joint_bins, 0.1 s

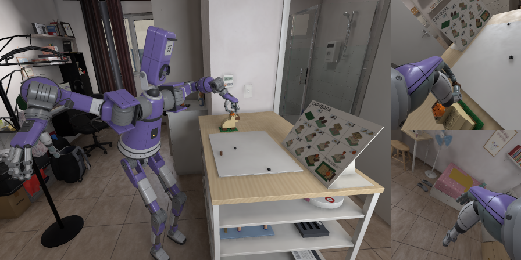R joints 87 142 -53 121 -88 68 -132, 209 -573 266, 0 0 -100, 54 -84 1, 96, tips 15 -12 123, 21 106 124, 4 106 125, -13 107 122. L joints 117 118 -80 132 79 -67 32, 330 447 157, 1 0 -100, -97 -25 -1, 4, tips 18 -33 106, 18 -58 108, 6 -45 63, -10 -42 56. Torso joints 436. Base. Camera 894 -683 553, -57 73 -38, 80 60 -6

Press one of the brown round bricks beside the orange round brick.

128 128 128 128 128 128 128 255 128 128 128 128 128 128 128 128 128 128 128 128 127 134 128 122 128 131 124 0 128 128 128 128 128 128 128 128 128 128 128 128 128 128 128 128
